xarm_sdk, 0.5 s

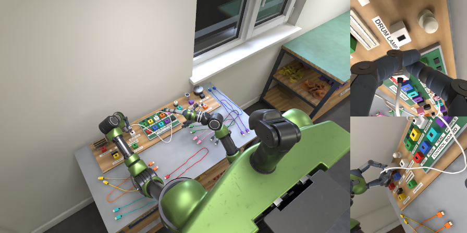R 562 -70 1024, 69 37 -62, -44 -46 -77, 126, tips 0 -75 145, 12 74 146, -12 74 146. L 743 163 912, 7 -34 -94, 86 -45 23, 0, tips 0 5 142, 12 4 143, -12 -19 148. Base. Camera -52 329 1995, 51 -33 -79, -56 -83 -2
right.set_servo_cartesian([562.5, -69.6, 1024.4, -128.9, -9.0, -54.4])
right.set_gripper_position(850)
right.move_thumb(0.0, -75.3, 145.3)
right.move_index(11.5, 73.8, 146.4)
right.move_middle(-11.5, 74.1, 146.4)
left.set_servo_cartesian([743.2, 163.0, 911.6, 166.3, 15.1, 58.8])
left.set_gripper_position(0)
left.move_thumb(0.0, 5.0, 141.9)
left.move_index(11.5, 4.1, 142.6)
left.move_middle(-11.5, -19.3, 147.8)
base.move(0.0, 0.0, 0.0)

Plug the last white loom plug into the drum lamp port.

right.set_servo_cartesian([562.2, -69.8, 1024.5, -128.8, -8.9, -54.4])
right.move_thumb(0.0, -75.1, 145.1)
right.move_index(11.5, 73.8, 146.5)
right.move_middle(-11.5, 73.6, 146.6)
left.set_servo_cartesian([696.0, 166.1, 930.8, 169.5, -6.8, 54.9])
left.move_thumb(0.0, -7.0, 136.0)
left.move_index(11.5, 9.1, 139.5)
left.move_middle(-11.5, -0.3, 140.6)
